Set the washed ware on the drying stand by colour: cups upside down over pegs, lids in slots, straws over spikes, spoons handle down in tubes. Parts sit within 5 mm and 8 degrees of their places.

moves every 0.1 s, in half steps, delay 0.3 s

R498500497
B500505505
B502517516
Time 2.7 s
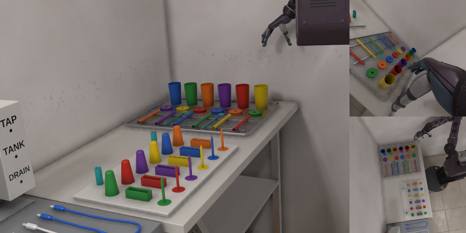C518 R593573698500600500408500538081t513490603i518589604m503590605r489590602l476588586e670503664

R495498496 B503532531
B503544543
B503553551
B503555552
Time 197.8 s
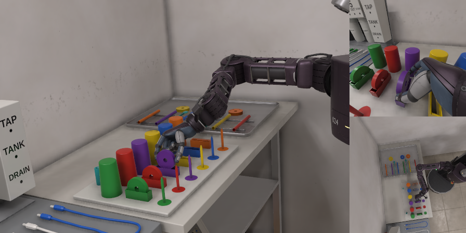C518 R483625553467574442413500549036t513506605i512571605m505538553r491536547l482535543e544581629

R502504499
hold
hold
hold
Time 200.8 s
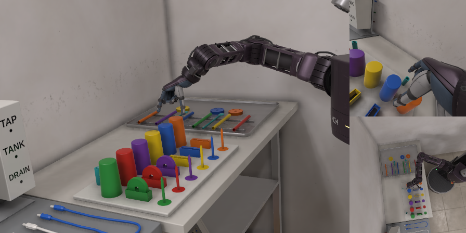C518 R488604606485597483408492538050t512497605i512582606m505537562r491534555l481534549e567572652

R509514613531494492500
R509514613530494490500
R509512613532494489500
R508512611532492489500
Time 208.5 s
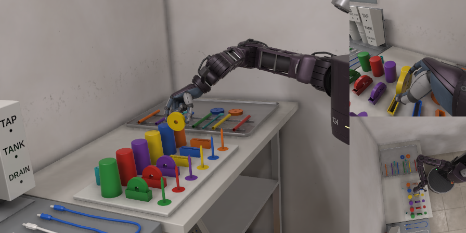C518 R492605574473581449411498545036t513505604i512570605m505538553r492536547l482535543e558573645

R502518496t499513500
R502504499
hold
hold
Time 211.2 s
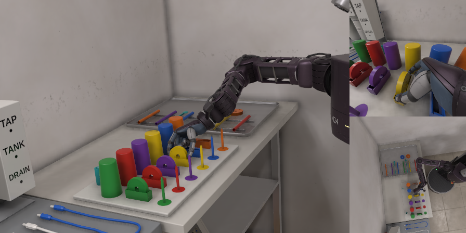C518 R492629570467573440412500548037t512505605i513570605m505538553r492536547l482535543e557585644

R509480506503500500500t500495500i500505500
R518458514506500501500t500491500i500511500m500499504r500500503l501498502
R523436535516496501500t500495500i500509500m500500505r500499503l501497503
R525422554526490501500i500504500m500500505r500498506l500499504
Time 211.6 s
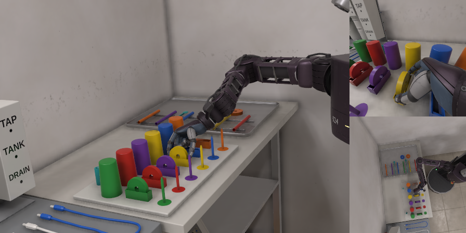C518 R492629570468573439412501547039t512503605i513572605m505538553r492536547l482535543e557585645

R524418567533484501500m500500505l500500503
R525418571536482501500m500499504r500500503l500500502
R524424577537482500500m500499503r500500502
R526436578538482501500m500500502r500500502l500500501
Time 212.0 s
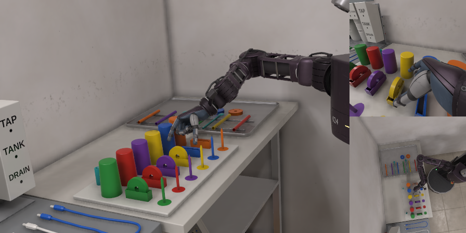C518 R496618577469578446411496545051t512496605i512582606m505537557r492535551l482533546e563580649

R525452581538482501500l500500501
R526468585540482500500l500500501
R528486589540482500500l500500501
R529500593540482500500l500500501
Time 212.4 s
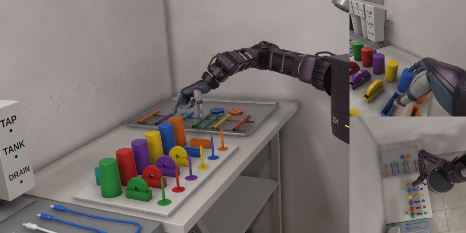C518 R500603593474589463406486531050t512497605i512582606m505536562r492534555l482533548e574577656

R530516595538482501500
R530526595538482501500e571536515
R530534597538482501500l501500501e573540511
R531538599540482500500e570538508
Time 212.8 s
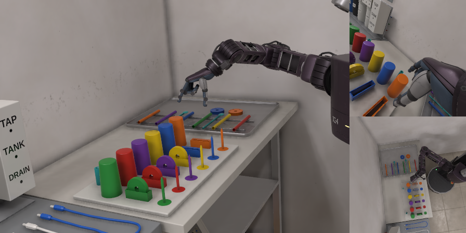C518 R507600614477596488403478512050t512497605i512582606m505537562r492534555l482533549e590581662

R531540599540484500500
R534542599540484500500
R531540599538482501500
R531540599538482501500e565522494
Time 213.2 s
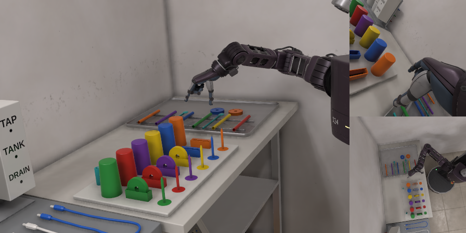C518 R513607635476597510403476494050t512497605i512582606m505537562r492534555l482533550e604588664

R531540599538482501500
R534540599539484499500
R533540602540484500500
R532538601538482501500e546504491
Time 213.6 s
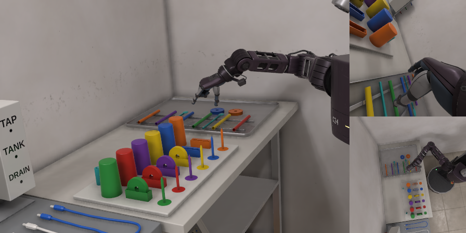C518 R519615656472591532405479477050t512497605i512582606m505537562r492534555l483533550e618592663

R532538601538482501500e534502492
R531538599538484501500e528494494
R531536596537484500500e518488497
R528532589534486499500e509492498
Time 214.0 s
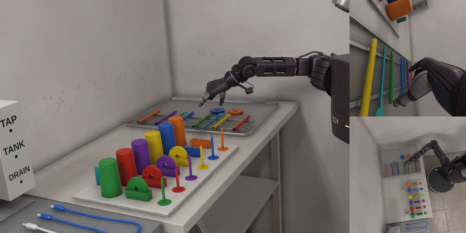C518 R525623677467580550409487461050t512497605i512582606m505537562r492534555l483533550e627593662

R521522569528488501500
R515516546520492500500
R508508524512496499500
hold
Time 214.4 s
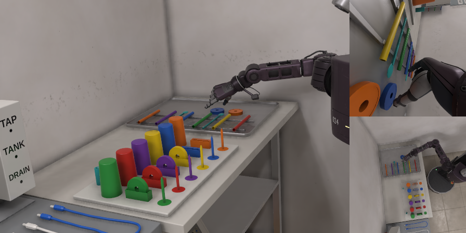C518 R531629696461566564413497450050t512497605i512582606m505537562r492534555l483533550e630591661

hold
hold
hold
hold
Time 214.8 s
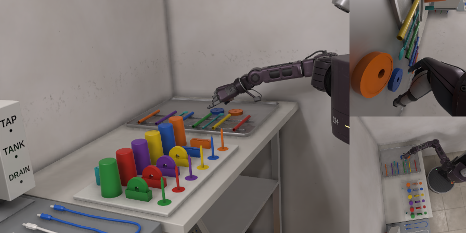C518 R532631701459562567415500448050t512497605i512582606m505537562r492534555l483533550e630591661

R498500494
R495500494
R496500495
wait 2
R500510497t500504500i500496500
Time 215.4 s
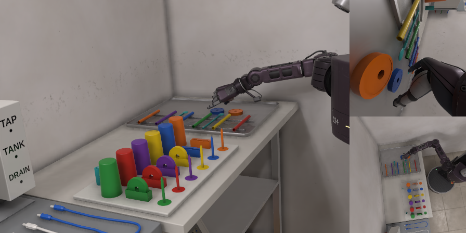C518 R532631701459562567415500448050t512497605i512582606m505537562r492534555l483533550e630591661

R501522494
R501526494t500504500
R500520497t500503500i500497500
R499514498t500503500i500497500
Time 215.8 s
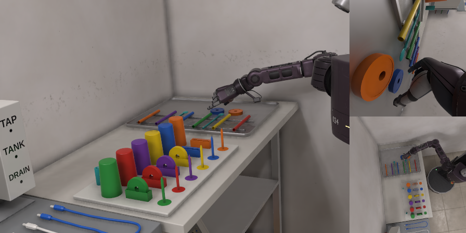C518 R532633700459562567415500448045t512500605i513578606m505537562r492534555l483533550e630591661

R498506497t500503500i500497500
Rt500503500i500497500
R499500496t500503500i500497500
Ri500497500
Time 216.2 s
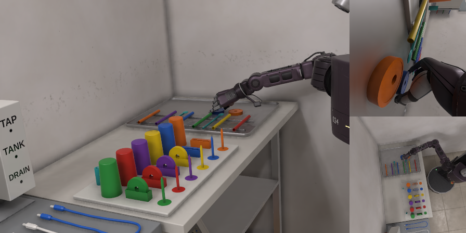C518 R532636700459562567415500448041t512503605i513575606m505537562r492534555l483533550e629592661

Rt500498500i500497500
Rt500502500
Rt501508500i501493500m500500498r500500498l500500498
Rt501513500i501490500m500500497
Rr500500497l500500498
Rt501512499i501488499m500500497l500500498
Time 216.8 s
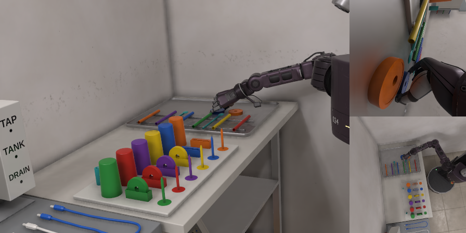C518 R532636700459562567415500448038t512504605i513572606m505537562r492534555l483533550e629592661

R497490492498500501500r500500498
R494474482494502502500m500500497r500500498l501500498
R489462461486506501500i500489499r500500498
R482460439474512499500e500500500
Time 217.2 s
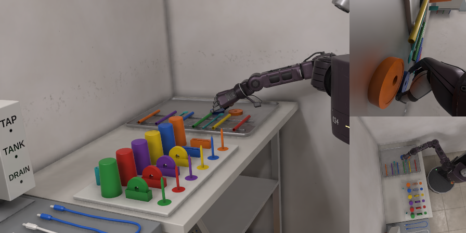C518 R532636700459562567415500448035t513506605i513572606m505537559r492534552l482533547e629592661

R476462421469516498500m500500498r500500498l500500498e491508502
R474462415467518499500e487512502
R472464411464518499500e478512504
R473466410464518499500t500512500m500501498r499501498l500501499e472508506
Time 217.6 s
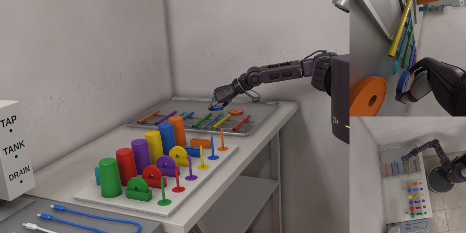C518 R529629689463571560411493454035t513506605i512571605m505537556r492534550l483533545e630592661

R470466410464518499500e463504507
R473470410464518499500e463502507
R473470410464516499500e460500507
R473472410464516499500
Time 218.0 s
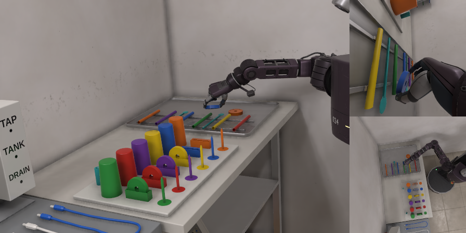C518 R525623674470583547407485466036t513506605i512571605m505538554r492534548l482534544e626593662

R472472409463518500500t500512499r500501499l500501499
R472474409462518499500
R473476410463518497500
R475476409464516499500
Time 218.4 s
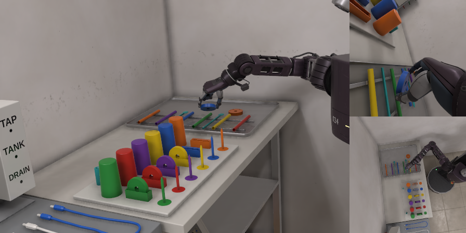C518 R519617654475593527404479484036t513506605i512571605m505538553r491535547l482534543e616592663

R475476409464516499500
R475474409463518500500
R473476410464518499500
R473476410464518499500
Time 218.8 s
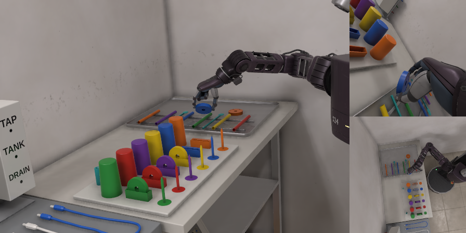C518 R514613635478597506402478501036t513506605i512571605m505538553r492535547l482535543e605588664

R476478411464518499500
R476478411463518500500
R476482411463518500500
R476488413464516499500
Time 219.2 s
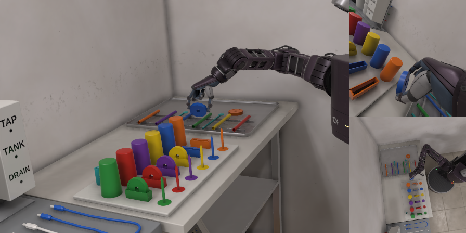C518 R509608617479596485403481518036t513506605i512572605m505538553r492535547l482535543e592583663

R478500417464516499500
R480514423464518499500
R483534433464518499500
R487554445467516499500
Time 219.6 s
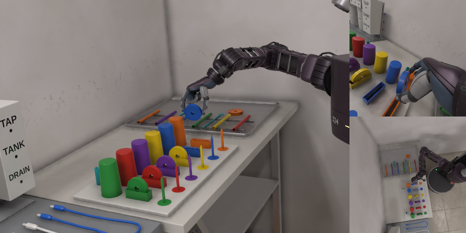C518 R505606601477591467406487532036t513506605i512572605m505538553r492535547l482535543e583579660

R491562462474512499500e480506490
R496554478483508500500e488506494
R498534491490506500500
R502518496
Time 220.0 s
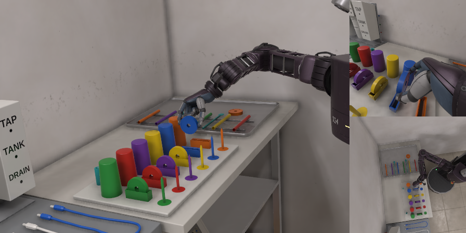C518 R501615588472581448411498545036t513506605i512572605m505538553r492535547l482535543e573579656

hold
hold
hold
hold
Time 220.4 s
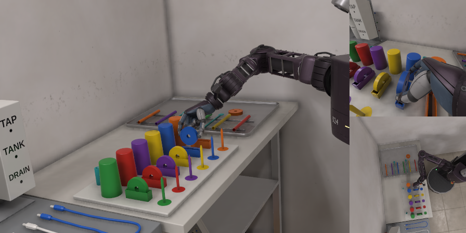C518 R501620587471579445412500547036t513506605i512572605m505538553r492535547l482535543e572579655

hold
R501498502t499511500r500501500
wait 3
R502506496501502502500
R502514496500504503500
